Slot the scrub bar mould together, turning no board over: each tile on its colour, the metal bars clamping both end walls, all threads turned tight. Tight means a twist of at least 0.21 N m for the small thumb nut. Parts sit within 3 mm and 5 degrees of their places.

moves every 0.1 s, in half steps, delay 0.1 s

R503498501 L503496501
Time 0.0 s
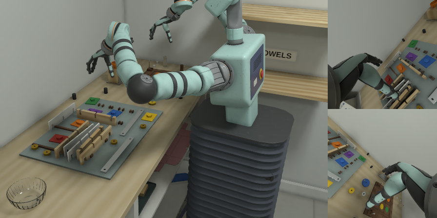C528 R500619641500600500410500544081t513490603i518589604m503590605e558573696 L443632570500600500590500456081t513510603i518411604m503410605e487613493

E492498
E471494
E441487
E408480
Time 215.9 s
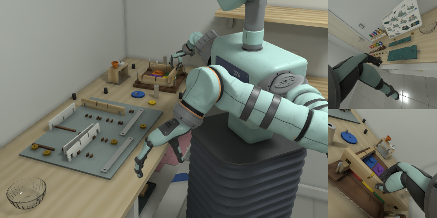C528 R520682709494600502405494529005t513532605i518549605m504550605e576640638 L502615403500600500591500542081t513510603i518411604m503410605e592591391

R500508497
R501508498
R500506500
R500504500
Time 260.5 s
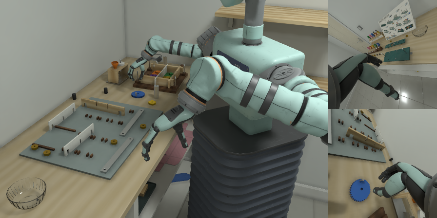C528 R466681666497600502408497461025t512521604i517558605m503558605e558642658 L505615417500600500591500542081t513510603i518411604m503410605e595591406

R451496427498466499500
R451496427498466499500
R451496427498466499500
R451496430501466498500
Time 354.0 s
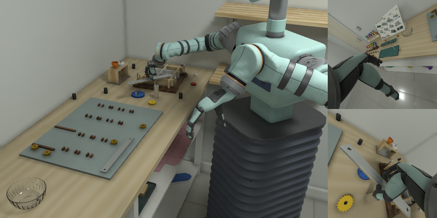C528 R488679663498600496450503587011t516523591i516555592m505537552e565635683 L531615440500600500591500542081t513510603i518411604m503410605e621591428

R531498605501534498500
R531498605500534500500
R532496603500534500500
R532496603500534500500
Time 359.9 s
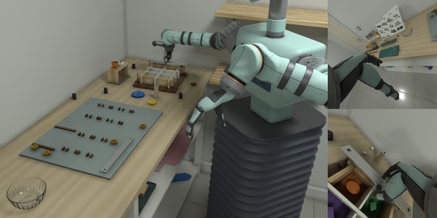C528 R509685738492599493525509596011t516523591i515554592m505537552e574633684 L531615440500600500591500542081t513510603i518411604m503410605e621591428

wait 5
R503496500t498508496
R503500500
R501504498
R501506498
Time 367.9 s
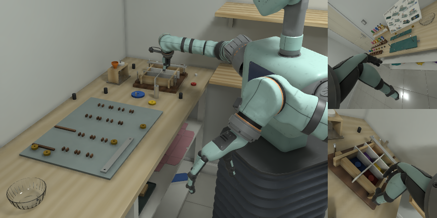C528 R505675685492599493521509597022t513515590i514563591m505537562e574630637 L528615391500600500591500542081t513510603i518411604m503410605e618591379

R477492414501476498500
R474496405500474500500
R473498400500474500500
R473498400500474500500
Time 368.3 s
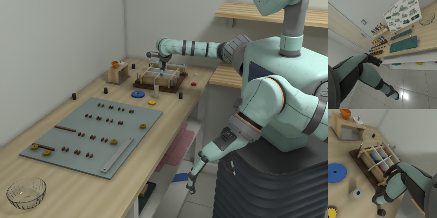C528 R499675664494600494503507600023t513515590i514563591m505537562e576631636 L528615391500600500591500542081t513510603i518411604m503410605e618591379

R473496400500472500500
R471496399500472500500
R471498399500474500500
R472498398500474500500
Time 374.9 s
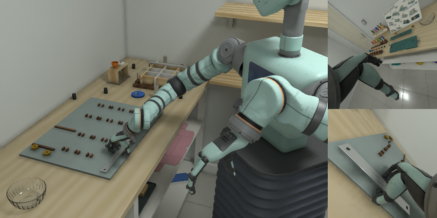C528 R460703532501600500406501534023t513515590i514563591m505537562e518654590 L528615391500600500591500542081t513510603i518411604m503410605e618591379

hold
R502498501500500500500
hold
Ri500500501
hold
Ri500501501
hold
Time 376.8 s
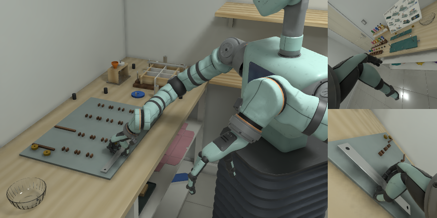C528 R460703532500600500406500535012t514521590i515555592m505537562e518654590 L528615391500600500591500542081t513510603i518411604m503410605e618591379

hold
Rt501509497i502490496m500500497
Ri501490496
R502500501m500500497
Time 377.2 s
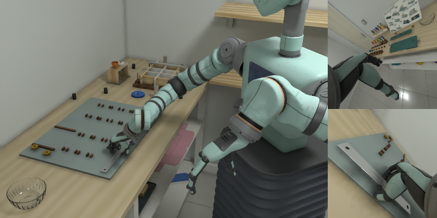C528 R460703532500600500406500535011t515522590i516554591m505537558e518655590 L528615391500600500591500542081t513510603i518411604m503410605e618591379

hold
Rm500500498
hold
Rm500500498
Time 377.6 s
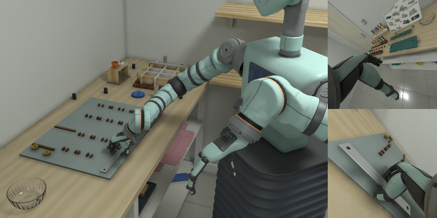C528 R460703532500600500406500534011t515522591i515554592m505537555e518655590 L528615390500600500591500542081t513510603i518411604m503410605e618591379

hold
hold
Rt500508497m500501499
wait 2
R502496501
R502492501
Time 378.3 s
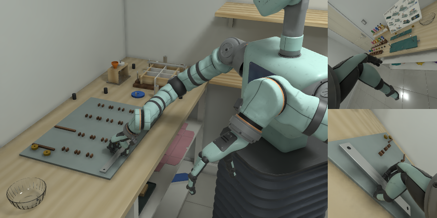C528 R460703532500600500406500534011t515522591i515554592m505538553e518655590 L528615390500600500591500542081t513510603i518411604m503410605e618591379

R502486501
R502478501
R502476501
R502474501
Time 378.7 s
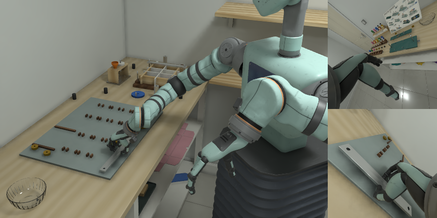C528 R460700532500600500406500534011t515522591i515554592m505538553e518654591 L528615391500600500591500542081t513510603i518411604m503410605e619591379

R502472501
R502472501
R500476503
R502480501
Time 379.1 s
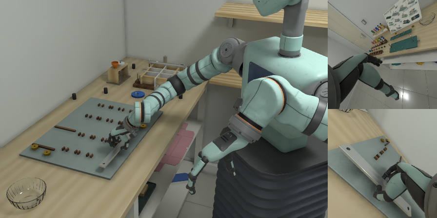C528 R460695532500600500406500534011t515522591i515554592m505538553e518653591 L528615391500600500591500542081t513510603i518411604m503410605e619591379

hold
R502494501
hold
hold
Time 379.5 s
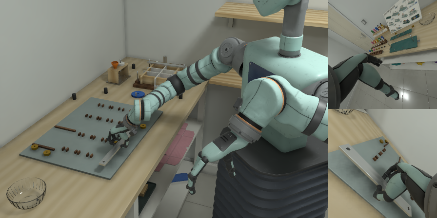C528 R460693532500600500406500534011t515522591i515554592m505538553e517653591 L528615391500600500591500542081t513510603i518411604m503410605e619591379

hold
R502480501
R502460504
R504438514500504500500e490482510
R509426530500508500500
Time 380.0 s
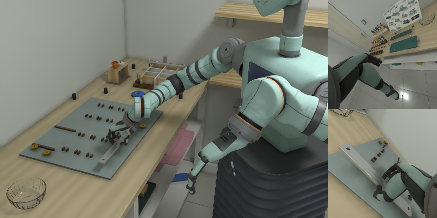C528 R460689532500600500406500534011t515522591i515554592m505538553e517652591 L528615391500600500591500542081t513510603i518411604m503410605e619591379

R513436560500516500500
R519456588500524500500
R522476600500526500500
R522490606500528500500
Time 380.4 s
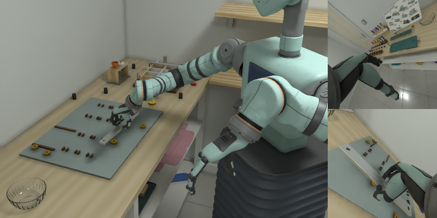C528 R463676547499600499412500547011t515522591i515554592m505538553e521647603 L528615390500600500591500542081t513510603i518411604m503410605e619591379

R521496607500528500500
R522496606500528500500
R524498607501530498500
R524498607500530500500
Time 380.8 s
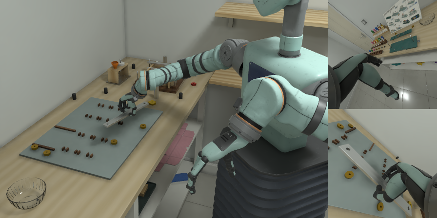C528 R468676570499600499424500565011t515522591i515554592m505538553e531640618 L528615391500600500591500542081t513510603i518411604m503410605e618591379

R522498606500528500500
R522498606502528501500t499509496
R524498607502530501500
R524496607501530498500
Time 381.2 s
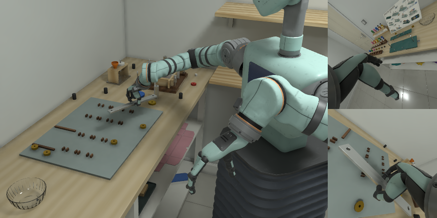C528 R473676593498600499439500579011t514522591i514554592m505538553e543633629 L528615391500600500591500542081t513510603i518411604m503410605e618591379

R522496606501528498500
R522498606502528501500e550492520
R525498605502528501500
R525498605500528500500
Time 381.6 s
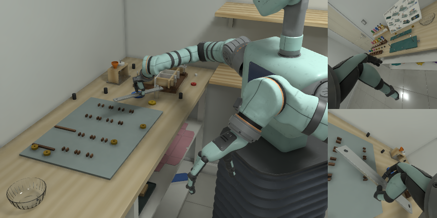C528 R477676616498600498457501591011t513522591i514554592m505538553e555630634 L528615391500600500591500542081t513510603i518411604m503410605e618591379

R524496607500530500500
R522496606502530501500
R524498604503528500500
R525498605503528500500
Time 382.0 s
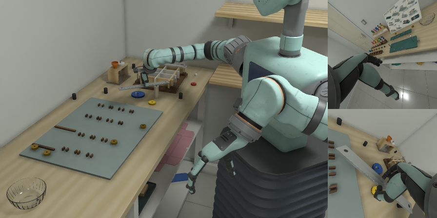C528 R482676640498600498478501598011t513522591i514554592m505538553e562629636 L528615391500600500591500542081t513510603i518411604m503410605e618591379

R525498605502530501500
R525496605500530500500
R524496604500528500500
R524496604502528501500
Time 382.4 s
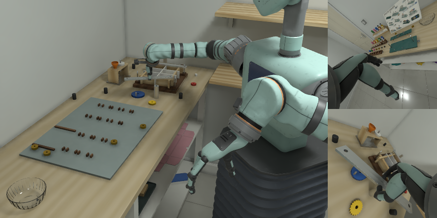C528 R486676660498600498497502600011t513522591i514554592m505538553e563629636 L528615391500600500591500542081t513510603i518411604m503410605e618591379

R525498605502528501500
R525498603503528500500
R522500590503524500500
R518508574502520501500
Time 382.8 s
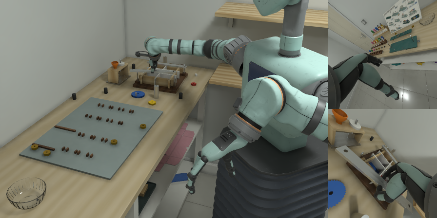C528 R491676685498600498520502598011t513522591i514554592m505538553e557627635 L528615391500600500591500542081t513510603i518411604m503410605e618591379

R512514543502512501500
R507518513
R504512501
hold
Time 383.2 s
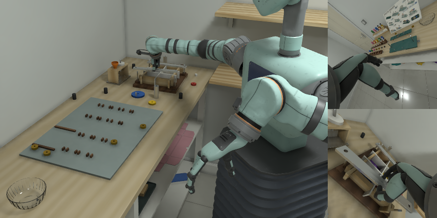C528 R493680693497600498527502596011t513522591i514554592m505538553e553628634 L528615391500600500591500542081t513510603i518411604m503410605e618591379

hold
hold
hold
hold
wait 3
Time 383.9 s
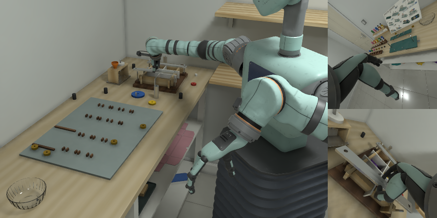C528 R493681693497600499527502596011t513522591i514554592m505538553e553628634 L528615391500600500591500542081t513510603i518411604m503410605e618591379

R504494498
hold
R504494498
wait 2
R503496497502504501500
R505498497503506503500
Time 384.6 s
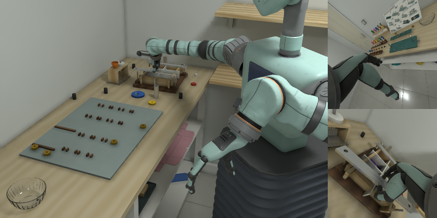C528 R493681693497600499529502596011t513522591i514554592m505538553e553629634 L528615391500600500591500542081t513510603i518411604m503410605e618591379

R507500495503506503500t502508496
R507500495503506503500
R505502497502506501500
R505504497502506501500
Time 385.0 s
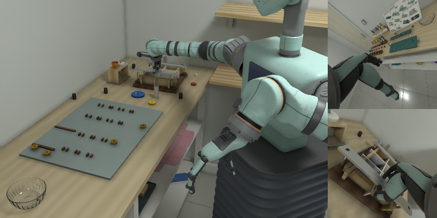C528 R494682692495600502533500594011t515522591i514554592m505538553e554630634 L528615391500600500591500542081t513510603i518411604m503410605e618591379

hold
hold
hold
hold
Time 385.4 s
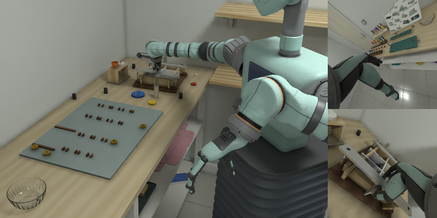C528 R494683692495600502534500594011t515522591i514554592m505538553e554630634 L528615391500600500591500542081t513510603i518411604m503410605e618591379

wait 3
R503496500500498500500
R504496498500496500500
R504496498
R503496500500496500500
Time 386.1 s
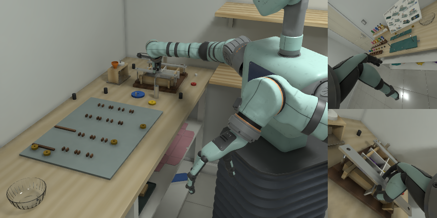C528 R494683692495600502533500595011t515522591i514554592m505538553e555630634 L528615391500600500591500542081t513510603i518411604m503410605e618591379

hold
R503496500500496500500
hold
R504494498500498500500
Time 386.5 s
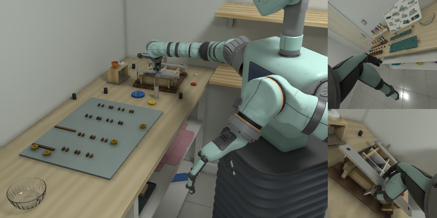C528 R494683692496600502530500595011t515522591i514554592m505538553e555630634 L528615391500600500591500542081t513510603i518411604m503410605e618591379

R504494498500496500500
R503496500500496500500
R503496500
hold
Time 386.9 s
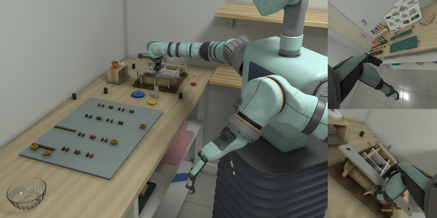C528 R494683692496600502528500596011t515522591i514554592m505538553e556630634 L528615391500600500591500542081t513510603i518411604m503410605e618591379

Rt499508496i502489494
hold
hold
hold
hold
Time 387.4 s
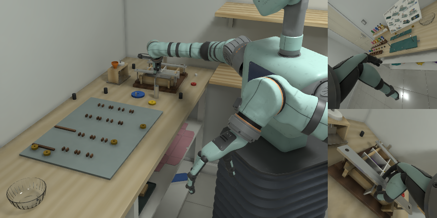C528 R494683692496600502528500596011t514523591i514555592m505538553e556630634 L528615391500600500591500542081t513510603i518411604m503410605e618591379

R503496500
R501500498
R503502497
R504502498
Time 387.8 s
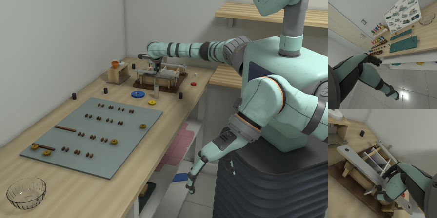C528 R494684692496600502528499596011t514523591i514555592m505538553e556630634 L528615391500600500591500542081t513510603i518411604m503410605e618591379

R503504500
hold
hold
R503502500
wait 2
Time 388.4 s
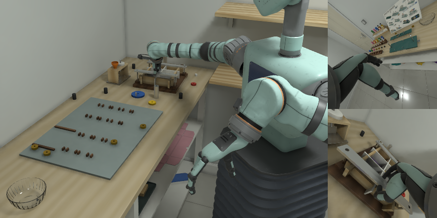C528 R494684692496600502528499596011t514523590i514555592m505538553e556630634 L528615391500600500591500542081t513510603i518411604m503410605e618591379

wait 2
R503498500
R503494500
R503492500
R503490500
R503492500500504500500
